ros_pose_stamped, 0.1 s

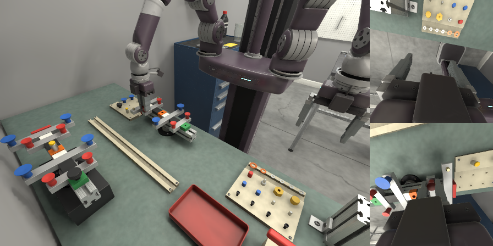R 474 -218 106, 0 1 -100, 1 -100 -1, 21. L 319 371 219, 0 1 -100, 0 -100 -1, 94. Base. Camera 837 317 501, -61 -51 -61, -66 75 3
right_pose: {position: {x: 0.4742, y: -0.2184, z: 0.1058}, orientation: {x: -1.000, y: -0.004, z: 0.000, w: 0.003}}
right_gripper: {position: 0.0212}
left_pose: {position: {x: 0.3189, y: 0.3710, z: 0.2185}, orientation: {x: -1.000, y: 0.000, z: -0.001, w: 0.003}}
left_gripper: {position: 0.0940}
base: {forward: 0.0000, left: 0.0000, turn_left: 0.000}

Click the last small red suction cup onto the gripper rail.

right_pose: {position: {x: 0.4737, y: -0.2184, z: 0.1067}, orientation: {x: -1.000, y: -0.004, z: 0.003, w: 0.004}}
right_gripper: {position: 0.0003}
left_pose: {position: {x: 0.3207, y: 0.3704, z: 0.2187}, orientation: {x: -1.000, y: 0.000, z: -0.001, w: 0.003}}
base: {forward: 0.0001, left: 0.0000, turn_left: 0.000}
